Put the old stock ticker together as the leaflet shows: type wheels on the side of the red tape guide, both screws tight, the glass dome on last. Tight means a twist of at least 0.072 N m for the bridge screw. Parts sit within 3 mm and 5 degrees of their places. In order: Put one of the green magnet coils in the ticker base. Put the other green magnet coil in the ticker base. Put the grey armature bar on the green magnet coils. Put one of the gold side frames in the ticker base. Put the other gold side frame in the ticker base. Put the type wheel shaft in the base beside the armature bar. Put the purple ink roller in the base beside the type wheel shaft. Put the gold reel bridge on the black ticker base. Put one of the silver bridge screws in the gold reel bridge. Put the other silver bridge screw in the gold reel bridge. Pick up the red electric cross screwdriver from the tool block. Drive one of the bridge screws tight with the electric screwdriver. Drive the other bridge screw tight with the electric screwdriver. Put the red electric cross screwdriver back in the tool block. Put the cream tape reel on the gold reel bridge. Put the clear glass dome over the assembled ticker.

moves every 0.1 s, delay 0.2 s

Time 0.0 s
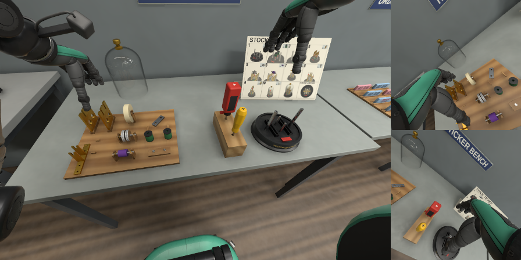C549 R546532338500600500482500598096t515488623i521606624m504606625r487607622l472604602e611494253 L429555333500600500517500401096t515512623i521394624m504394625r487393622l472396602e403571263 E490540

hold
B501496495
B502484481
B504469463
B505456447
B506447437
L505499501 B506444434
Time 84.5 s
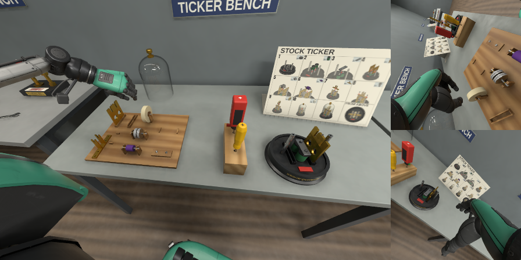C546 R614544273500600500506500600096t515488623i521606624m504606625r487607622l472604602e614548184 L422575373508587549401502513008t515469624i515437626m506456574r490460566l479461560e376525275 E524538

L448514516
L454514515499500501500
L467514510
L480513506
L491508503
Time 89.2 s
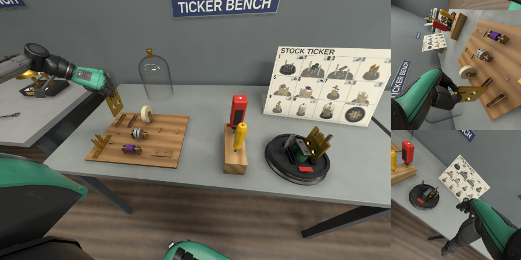C546 R614544273500600500506500600096t515488623i521606624m504606625r487607622l472604602e614548184 L409571379506587549401499515000t515461624i517447625m506455563r490457556l478458551e378527279 E524538

L565468482500502499500
L565468481501502499500
L565468481
L565467481501502498500
L565468482
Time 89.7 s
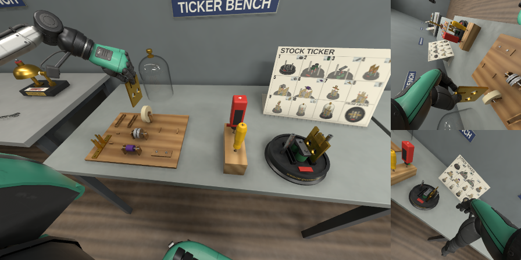C546 R614544273500600500506500600096t515488623i521606624m504606625r487607622l472604602e614548184 L441554370508586550402499518000t515461624i517447625m506455563r490457556l478458551e379528281 E524538

L564468482500502499500e522514534
L564469481500502499500e528511537
L565469480e534507539
L566473478500501499500e539505539
L567476477501501499500e541500536
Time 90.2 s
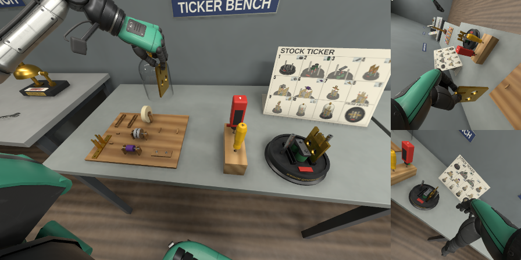C546 R614544273500600500506500600096t515488623i521606624m504606625r487607622l472604602e614548184 L473539361511586550402500521000t515461624i517447625m506455563r490457556l478458551e391534298 E524538

L567481474
L567487471
L566492469501500499500
L566497467
L565501465501499498500e548494517
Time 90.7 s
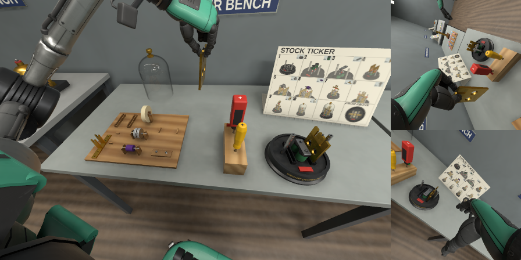C546 R614544273500600500506500600096t515488623i521606624m504606625r487607622l472604602e614547184 L506529348511586550402500521000t515461624i517447625m506455563r490457556l478458551e414533314 E524538

L565505464e548492513
L564507464501498498500
L564507464
L565506465501498499500
L565505468501497499500
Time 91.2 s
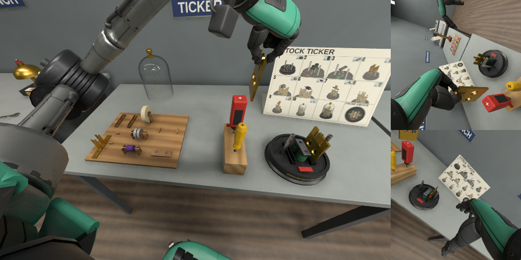C546 R614544273500600500506500600096t515488623i521606624m504606625r487607622l472604602e614548184 L539531331511585552402502519000t515461624i517447625m506455563r490457556l478458551e440529320 E524538

L564506477501495498500
L559511486501494497500
L540533496502495497500e528508493
L520557501e506524499
L505573503501499499500e494535502
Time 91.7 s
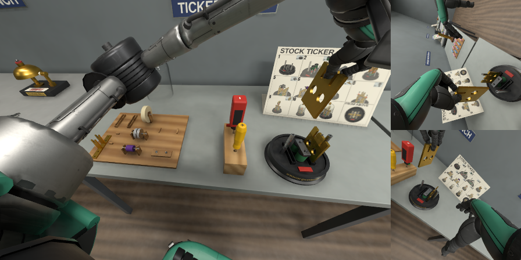C546 R614544273500600500506500600096t515488623i521606624m504606625r487607622l472604602e614548184 L570535319509584553401503511000t515461624i517447625m506455563r490457556l478458551e467527317 E524538

L500574502e490536502
L499566501
L499557500
L500541499500500500500
L499528499
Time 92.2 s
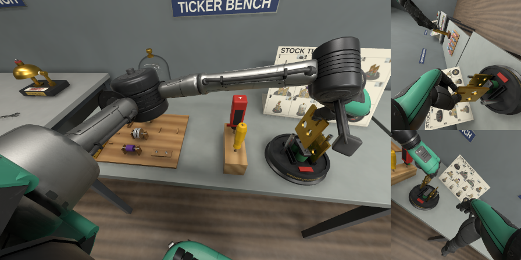C546 R614544273500600500506500600096t515488623i521606624m504606625r487607622l472604602e614548183 L573569319509583555401504510000t515461624i517447625m506455563r490457556l478458551e464543317 E524538

L499513500
L499506500
hold
L500500499
hold
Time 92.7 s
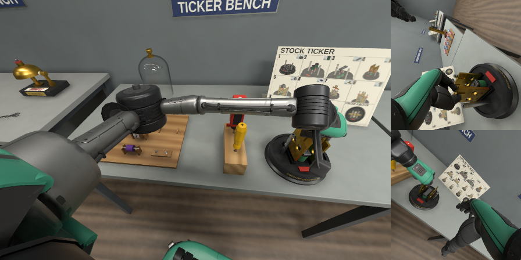C546 R614544273500600500506500600096t515488623i521606624m504606625r487607622l472604602e614548184 L573580320509583555401504510000t515461624i517447625m506455563r490457556l478458551e463547316 E524538

hold
hold
L498499502500499497500
L497499504499498495500
L497499504499498496500
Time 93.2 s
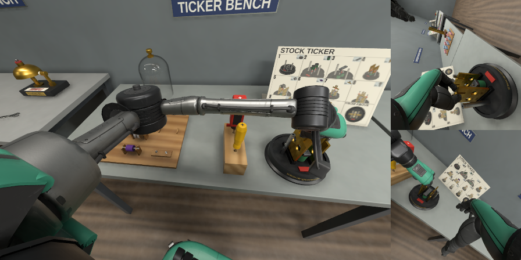C546 R614544273500600500506500600096t515488623i521606624m504606625r487607622l472604602e614548184 L573580319509583555401505510000t515461624i517447625m506455563r490457556l478458551e462548316 E524538

L498499502499499498500
L499499501500499499500
hold
hold
hold
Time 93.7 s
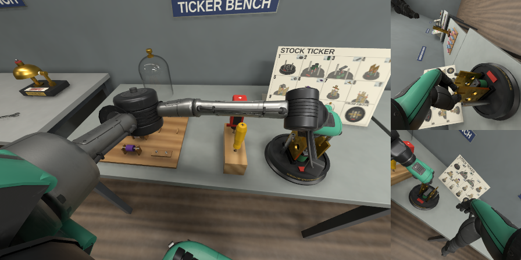C546 R614544273500600500506500600096t515488623i521606624m504606625r487607622l472604602e614548184 L573580321512583554401510507000t515461624i517447625m506455563r490457556l478458551e460549317 E524538

L499499499
L499500499499499499500
L499501500
L500502500
L500503500
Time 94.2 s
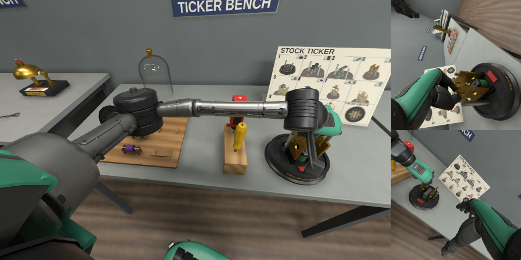C546 R614544273500600500506500600096t515488623i521606624m504606625r487607622l472604602e614548184 L572581321512584553401511506000t515461624i517447625m506455563r490457556l478458551e460550316 E524538

L500504499
L500504499
L500504499
L500504499
L499504500
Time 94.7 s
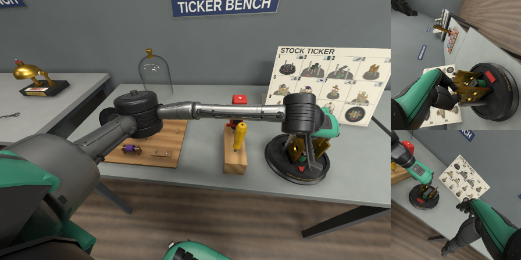C546 R614544273500600500506500600096t515488623i521606624m504606625r487607622l472604602e614548184 L573583321512584553401511506000t515461624i517447625m506455563r490457556l478458551e460551316 E524538

L499504500t506468484i507532482r500499500
L499504500
L500503499
hold
hold
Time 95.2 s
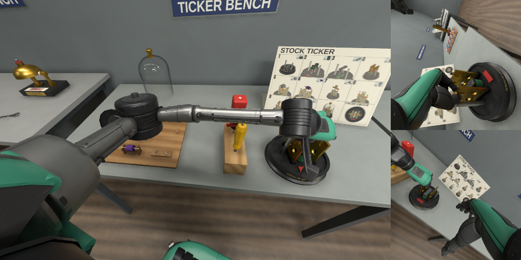C546 R614544273500600500506500600096t515488623i521606624m504606625r487607622l472604602e614548184 L572585321512584553401511506000t515461624i516447625m506455563r490457556l478458551e460552316 E524538

L499501500t503483493i503517492
Lt501500500i500501500
Lt500501500i498499500
Lt499502500i496499499
Lt500502500i499499499
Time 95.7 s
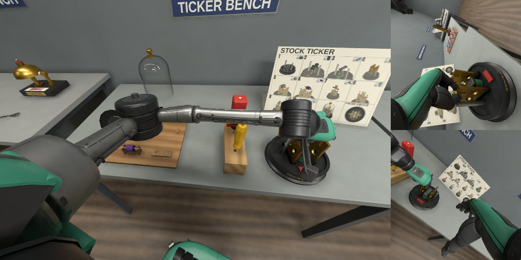C546 R614544273500600500506500600096t515488623i521606624m504606625r487607622l472604602e614548184 L572585321513584553401511506000t515462624i518445626m506455563r490457556l478458551e460552316 E524538

Lt500503500i500498500
Lt500504500i499497500
Lt500505500
L500493500i500499500
L500480500t500505501e501488503
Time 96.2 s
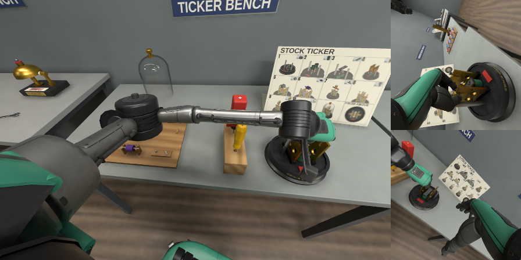C546 R614544273500600500506500600096t515488623i521606624m504606625r487607622l472604602e614548184 L572586321512584553401511506000t515464623i516442626m506455563r490457556l478458551e460552316 E524538

L498465500t499505501e501481505
L497454501500499500500t499505501e501477505
L494448502499498500500t500499501i500498500m500499503r500500503l500501501e500476505
L490444503498497499500m500501506r500502506l501502505e498474504
L481447506496494499500t500497500m500503506r500504505l500502504
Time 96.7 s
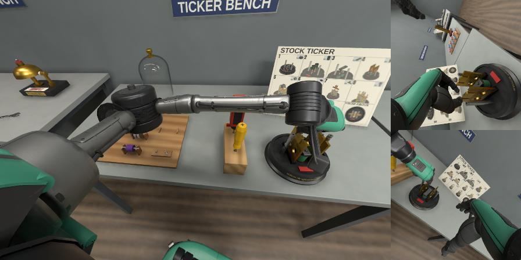C546 R614544273500600500506500600096t515488623i521606624m504606625r487607622l472604602e614548184 L572572321512584553401511505006t515469624i516442626m506455563r490457556l478458551e460544318 E524538

L472452510494491498500m500501506r500502505l501501505
L462464514492487498500t500505500i499494500m500499504r500499503l501501504
L455477516491485498500t500511500i499489500m500499503r500499503l501501504
L451491518490484498500t500516500i499485500m500500502r500500502l500500502
L449503519490483498500t500516500i499484500l500500501e459504501
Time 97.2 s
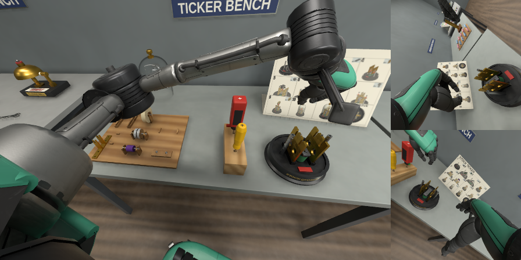C546 R614545273500600500506500600096t515488623i521606624m504606625r487607622l472604602e614548184 L559549326507588547402514489008t515469624i516437626m506456572r490459564l479461558e451536320 E524538

L449510519490483498500i500489500m500500501r500501501e457506498
L448514518489483498500m500500501e456508495
L448515518489483498500e456509492
L448515518489482498500e456508490
L449514519490483498500e457505487
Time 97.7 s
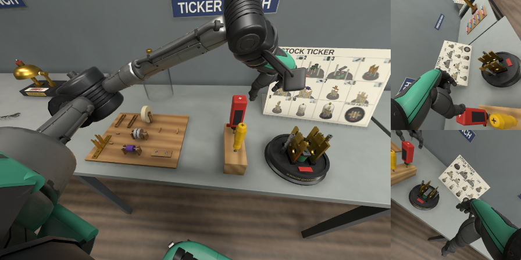C546 R614544273500600500506500600096t515488623i521606624m504606625r487607622l472604602e614548184 L533552334501595531410514460035t515487624i515419626m506456574r490460566l479461559e429540319 E524538

L448514519490483498500e455503483
L447515518491483498500
L446515517492483497500
L446515515493484497500
L445514514495485497500
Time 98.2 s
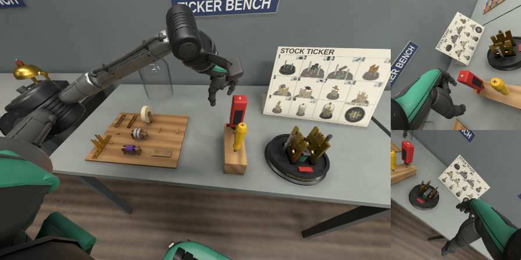C546 R614544273500600500506500600096t515488623i521606624m504606625r487607622l472604602e614548184 L507559343498599515426509433035t515487624i515419626m506456574r490460566l479461559e407542310 E524538

L445515513496485498500
L445515512498485498500
L445514510500486497500
L444515508502486497500
L444515507503487497500
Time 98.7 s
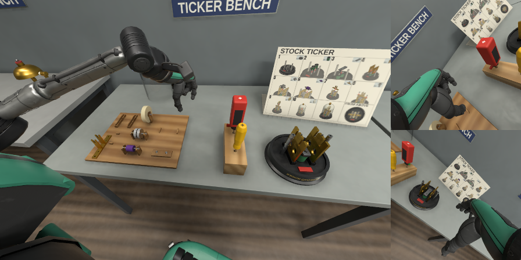C546 R614544273500600500506500600096t515488623i521606624m504606625r487607622l472604602e614548184 L480567349501600508447507415035t515487624i515419626m506456574r490460566l479461559e386536292 E524538

L445515506504487497500
L445515505506487498500e483472454
L446517504506487498500e488478458
L447521504506488498500
L449526504506489498500
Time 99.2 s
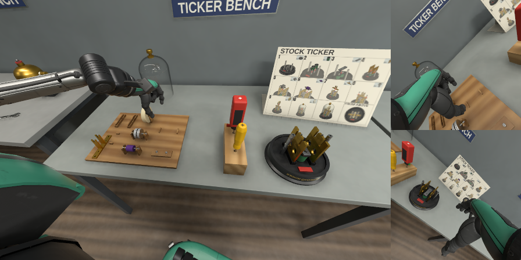C546 R614544273500600500506500600096t515488623i521606624m504606625r487607622l472604602e614548184 L452575353504599516468516407035t515487624i515419626m506456574r490460566l479461559e374521268 E524538

L456533504505490498500
L467537503504492498500
L479535502502495499500
L490528501
L497518500
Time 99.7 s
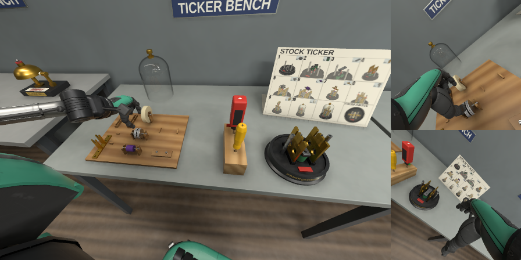C546 R614544273500600500506500600096t515488623i521606624m504606625r487607622l472604602e614548184 L431590356505597525485525404035t515487624i515419626m506456574r490460566l479461559e373519260 E524538

L500509500
L500503500
L500501500500499500500
hold
hold
